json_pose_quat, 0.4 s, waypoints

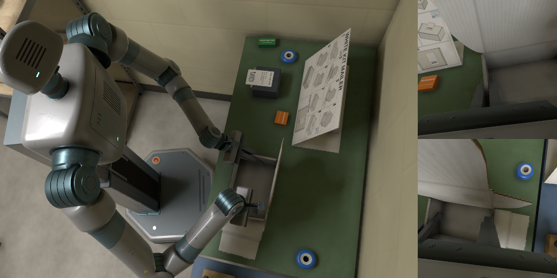R 513 -245 120, 24 4 -97, -27 -96 -11, 0. L 554 -21 32, 71 -20 -68, -30 -95 -3, 9. Camera 573 -473 1483, -15 36 -92, 98 -3 -17
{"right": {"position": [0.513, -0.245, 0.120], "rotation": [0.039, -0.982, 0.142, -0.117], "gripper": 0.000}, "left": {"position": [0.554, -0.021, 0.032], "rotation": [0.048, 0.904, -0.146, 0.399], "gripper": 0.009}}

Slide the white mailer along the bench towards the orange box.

{"right": {"position": [0.505, -0.260, 0.077], "rotation": [0.016, -0.983, 0.142, -0.117]}, "left": {"position": [0.555, -0.020, 0.030], "rotation": [0.038, 0.905, -0.151, 0.396], "gripper": 0.000}}
